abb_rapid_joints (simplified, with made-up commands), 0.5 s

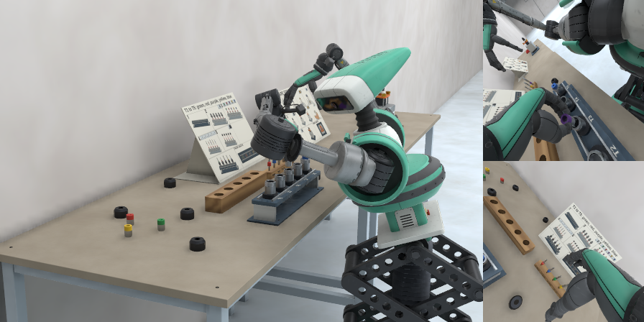R joints 145 101 -70 117 -77 106 -166, 359 -421 1062, 0 0 -100, 99 10 0, 96, tips 15 -12 123, 21 106 124, 4 106 125, -13 107 122, -28 104 102. L joints 131 28 -87 110 132 -63 -31, 366 -79 959, -1 0 -100, 35 94 -1, 13, tips 16 -33 124, 24 -61 126, 7 -61 125, -10 -43 56, -22 -42 51. Torso joints 105. Base. Camera 87 2038 1473, 19 -95 -24, -98 -20 0
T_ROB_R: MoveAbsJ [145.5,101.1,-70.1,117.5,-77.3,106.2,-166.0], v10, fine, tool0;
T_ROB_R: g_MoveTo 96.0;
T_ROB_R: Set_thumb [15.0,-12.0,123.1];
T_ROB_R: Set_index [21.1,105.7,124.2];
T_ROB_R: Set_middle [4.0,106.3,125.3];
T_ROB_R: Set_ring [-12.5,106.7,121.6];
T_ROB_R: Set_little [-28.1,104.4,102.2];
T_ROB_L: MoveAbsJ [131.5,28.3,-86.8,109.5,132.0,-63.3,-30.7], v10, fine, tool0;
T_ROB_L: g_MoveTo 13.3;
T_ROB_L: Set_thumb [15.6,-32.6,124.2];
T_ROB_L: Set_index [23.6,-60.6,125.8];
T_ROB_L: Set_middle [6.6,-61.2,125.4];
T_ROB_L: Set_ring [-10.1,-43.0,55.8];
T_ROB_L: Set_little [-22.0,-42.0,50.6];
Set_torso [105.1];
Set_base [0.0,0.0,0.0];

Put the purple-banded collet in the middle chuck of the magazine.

T_ROB_R: MoveAbsJ [145.5,101.2,-70.2,117.4,-77.3,106.2,-166.0], v10, fine, tool0;
T_ROB_R: Set_thumb [14.9,-12.0,123.1];
T_ROB_L: MoveAbsJ [128.9,30.4,-86.7,111.4,131.8,-61.1,-31.9], v30, fine, tool0;
T_ROB_L: g_MoveTo 0.0;
T_ROB_L: Set_thumb [17.1,-48.3,119.2];
T_ROB_L: Set_index [22.1,-52.3,123.2];
T_ROB_L: Set_middle [6.2,-53.3,122.2];
T_ROB_L: Set_ring [-10.2,-43.3,55.6];
T_ROB_L: Set_little [-21.6,-42.1,50.5];
